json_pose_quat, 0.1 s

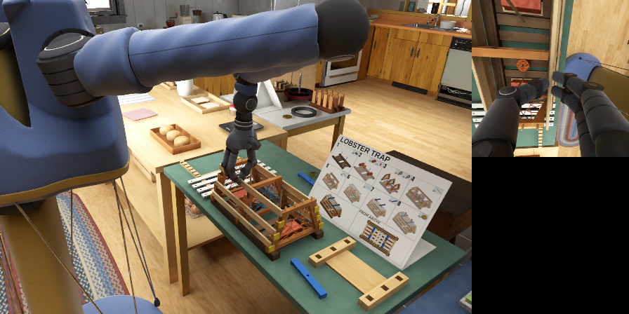R 529 -147 958, -7 -3 -100, -98 -19 8, 1, tips 0 -12 176, 15 11 178, -15 11 178. Camera 96 -1127 1575, 35 82 -45, 92 -39 1
{"arm": {"position": [0.529, -0.147, 0.958], "rotation": [0.034, 0.771, -0.636, -0.020], "gripper": 0.001, "thumb": [0.000, -0.012, 0.176], "index": [0.015, 0.011, 0.178], "middle": [-0.015, 0.011, 0.178]}}

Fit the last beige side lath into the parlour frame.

{"arm": {"position": [0.528, -0.145, 0.953], "rotation": [0.034, 0.770, -0.637, -0.017], "gripper": 0.000, "thumb": [0.000, 0.011, 0.164], "index": [0.015, -0.007, 0.170], "middle": [-0.015, -0.008, 0.169]}}
